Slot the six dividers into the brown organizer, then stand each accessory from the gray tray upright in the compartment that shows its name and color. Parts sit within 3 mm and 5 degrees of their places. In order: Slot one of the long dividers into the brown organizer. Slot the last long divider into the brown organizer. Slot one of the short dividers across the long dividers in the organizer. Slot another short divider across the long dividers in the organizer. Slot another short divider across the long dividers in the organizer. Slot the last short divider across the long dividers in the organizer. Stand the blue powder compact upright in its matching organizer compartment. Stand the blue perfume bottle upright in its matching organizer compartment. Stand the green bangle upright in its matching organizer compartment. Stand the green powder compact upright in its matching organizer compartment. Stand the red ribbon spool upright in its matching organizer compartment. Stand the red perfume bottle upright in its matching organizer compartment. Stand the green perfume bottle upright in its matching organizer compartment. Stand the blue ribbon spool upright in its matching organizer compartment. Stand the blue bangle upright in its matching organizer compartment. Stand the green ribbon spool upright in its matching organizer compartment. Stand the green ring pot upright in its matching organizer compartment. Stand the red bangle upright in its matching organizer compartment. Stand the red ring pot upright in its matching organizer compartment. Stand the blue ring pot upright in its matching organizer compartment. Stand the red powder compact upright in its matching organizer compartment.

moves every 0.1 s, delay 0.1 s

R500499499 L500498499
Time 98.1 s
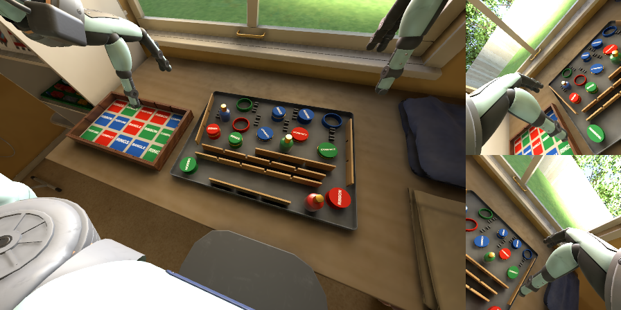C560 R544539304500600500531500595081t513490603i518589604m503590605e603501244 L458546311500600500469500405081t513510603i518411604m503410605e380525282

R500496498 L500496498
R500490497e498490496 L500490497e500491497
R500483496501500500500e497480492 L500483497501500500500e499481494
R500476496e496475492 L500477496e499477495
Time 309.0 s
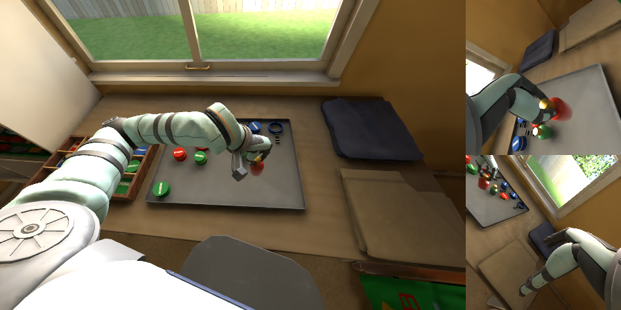C556 R601555253500600500492500600081t513490603i518589604m503590605e596519158 L505599312500600500415500447007t513476604i513449605m505463554e413576314

L458497532500496501500
L457498530501496501500
L456499529501496500500e461491474
L455499528500496500500e465490473
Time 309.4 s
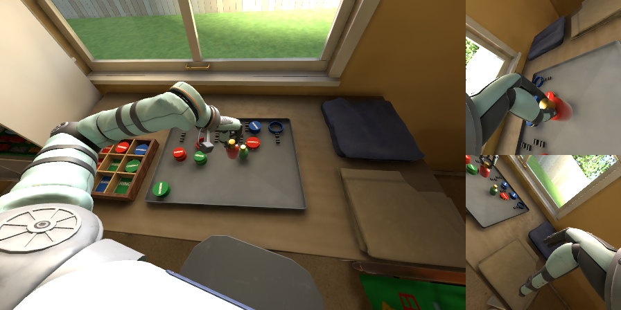C556 R601555253500600500492500600081t513490603i518589604m503590605e596519158 L487598326500600500418500443008t513476604i513449605m505463553e393571303

L454499526500496500500e468487473
L453499524500496501500e471484474
L452499522500496501500e474483474
L452499521501496500500e478482474
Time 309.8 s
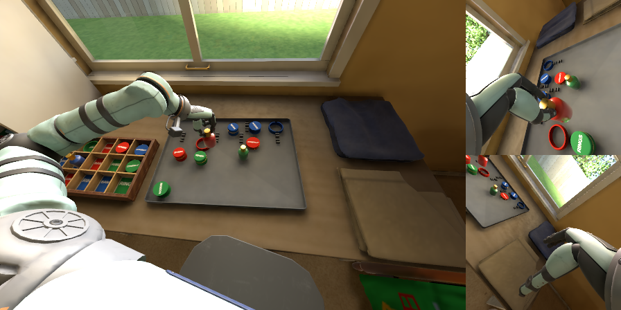C556 R601555253500600499492500600081t513490603i518589604m503590605e597519158 L466598337500600499422500438008t513476604i513449605m505463553e380564291

L451499519501496501500e480483474
L450498517500495501500e484486476
L450499516500495501500e486490477
L449499514500496501500e488494478
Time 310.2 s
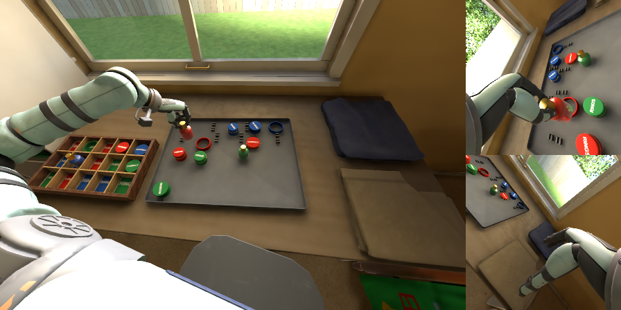C556 R601555253500600500492500600081t513490603i518589604m503590605e597519158 L445598346501600500426500433008t513476604i513449605m505463553e373558280

L449499512500496500500e491499481
L449499511500496500500e492505481
L448499509500496501500e494507484
L448499507500496501500e495509485
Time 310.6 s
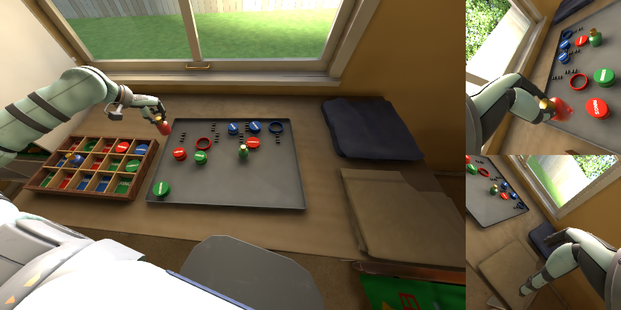C556 R601555253500600500492500600081t513490603i518589604m503590605e597519158 L425598351501600500429501429008t513476604i513449605m505463553e370559273

L448499505500495501500
L447499503500496501500
L447499501500496501500
L448500500500496501500
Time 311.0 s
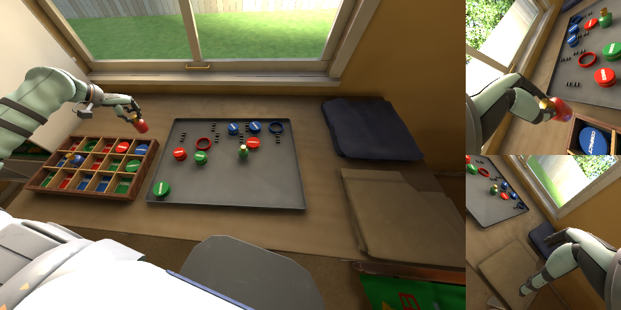C556 R601555253500600499492500600081t513490603i518589604m503590605e597519158 L402598354501600500434501425008t513476604i513449605m505463553e368562268

L448501498499496501500
L448501496499496501500
L449505493500497501500
L450509492500497501500
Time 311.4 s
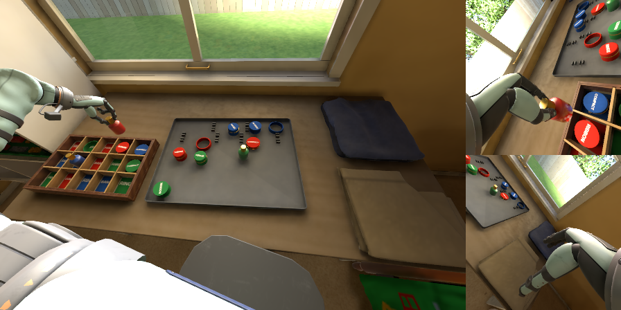C556 R601555253500600500492500600081t513490603i518589604m503590605e597519158 L378599354501600500438501421008t513476604i513449605m505463553e368564265

L454514491499497501500
L462519491499498500500
L475524493
L488524496499499501500
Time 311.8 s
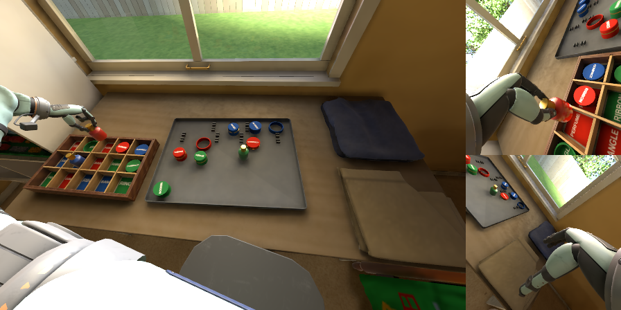C556 R601555253500600499492500600081t513490603i518589604m503590605e597519158 L357606350501600501441501419008t513476604i513449605m505463553e369568267

L496514498
hold
hold
hold
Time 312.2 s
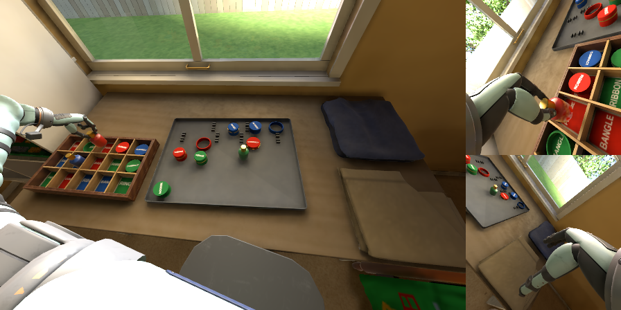C556 R601555253500600499492501600081t513490603i518589604m503590605e597519158 L355612350500600500442500419008t513476604i513449605m505463553e370570267

hold
hold
L501498499
L502497498
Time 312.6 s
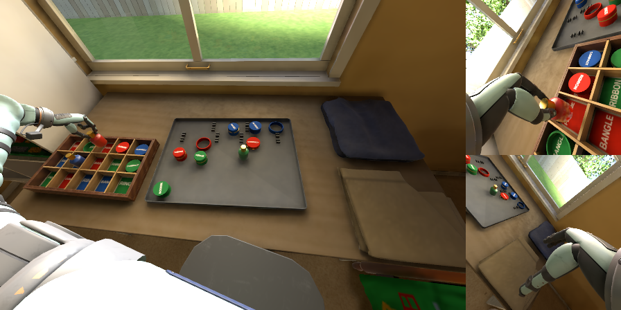C556 R601555253500600499492501600081t513490603i518589604m503590605e597519158 L355612350500600500442500419008t513476604i513449605m505463553e370570267

hold
hold
hold
L501502499501500500500
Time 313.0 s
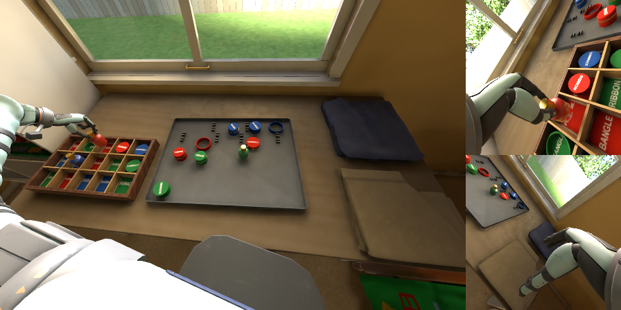C556 R601555253500600499492501600081t513490603i518589604m503590605e597519158 L355612350500600500442500419008t513476604i513449605m505463553e369570267

L502507499502500500500
L501511499
L500513499
L501513499
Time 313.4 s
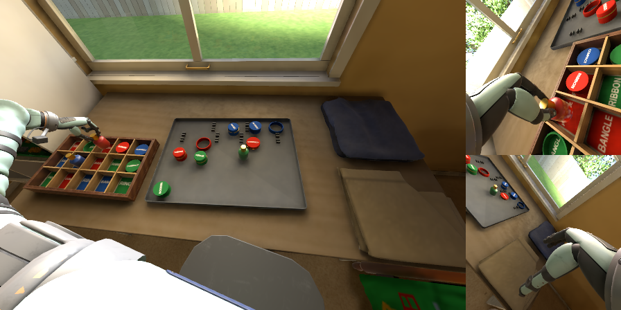C556 R601555253500600499492501600081t513490603i518589604m503590605e597519158 L355617350500600501442501419008t513476604i513449605m505463553e370574267

L501513499
L500510499
L500506499
L501503499
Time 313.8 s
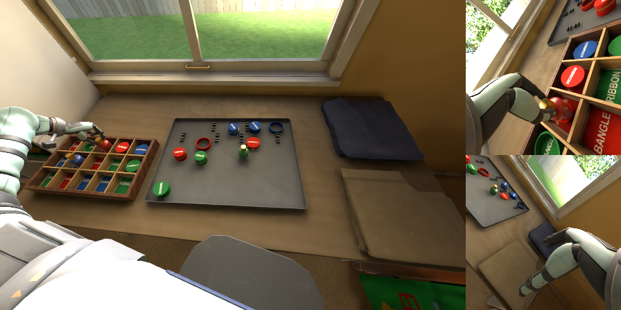C556 R601555253500600499492501600081t513490603i518589604m503590605e597519158 L355622350500600501442501419008t513476604i513449605m505463553e371576267

Lt501490497i501509497
Lt500497499i500503499
Lt500501500i500499500
Lt500501500i500499500
Lt500502500i500498500
Lt500502500i500498500
Lt500506500i500493500m500500501
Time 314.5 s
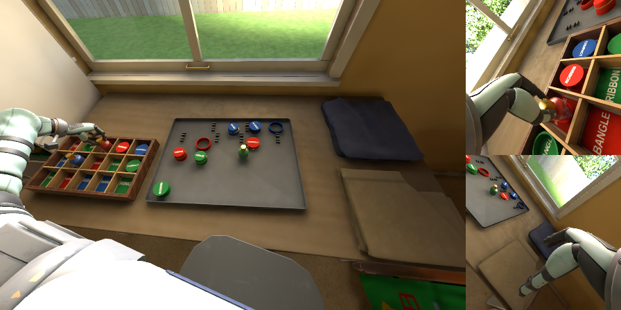C556 R601555253500600499492501600081t513490603i518589604m503590605e597519158 L355623350500600501442501419012t513479604i513446605m505463553e372577267

Lt500505500i500493500m500501504
Lt500502500m500500505
Lm500500505
Lm500500505
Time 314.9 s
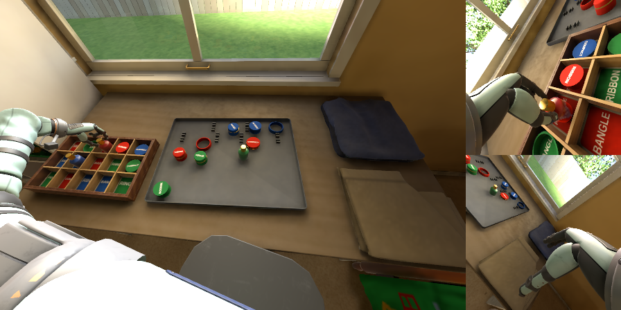C556 R601555253500600499492501600081t513490603i518589604m503590605e597519158 L355623350500600501442501419019t513483604i513440605m505463558e372577267

hold
Lm500500503
hold
hold
L500484499
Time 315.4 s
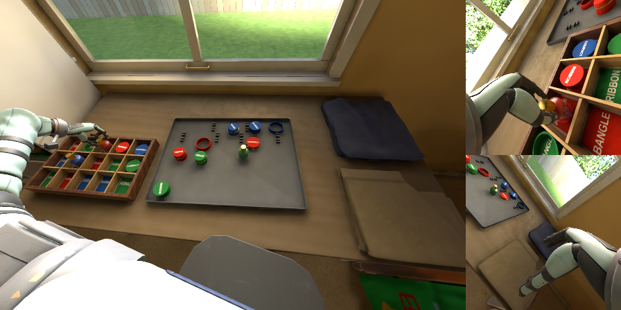C556 R601555253500600499492501600081t513490603i518589604m503590605e597519158 L355623350500600501442501419018t513482604i513439606m506463562e372577267

L504471499t500501500i500499500
L520471497500499500500
L537478495500498500500
L548486494500497500500
